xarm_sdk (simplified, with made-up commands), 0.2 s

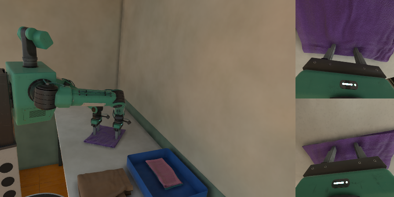R 650 -19 19, 0 0 -100, -75 -67 0, 60. L 526 121 19, -1 0 -100, -75 -66 1, 60. Base. Camera -173 -1333 889, 61 73 -32, 79 -61 11
right.set_servo_cartesian([649.8, -18.8, 18.9, -179.9, -0.1, -48.2])
right.set_gripper_position(463)
left.set_servo_cartesian([525.8, 121.4, 18.5, 179.5, 0.2, -48.9])
left.set_gripper_position(463)
base.move(0.0, 0.0, 0.0)

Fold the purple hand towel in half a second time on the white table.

right.set_servo_cartesian([649.2, -19.0, 15.2, -180.1, 0.0, -48.2])
left.set_servo_cartesian([525.7, 121.6, 15.6, 179.3, 0.3, -48.9])
base.move(0.0, -0.1, 0.0)
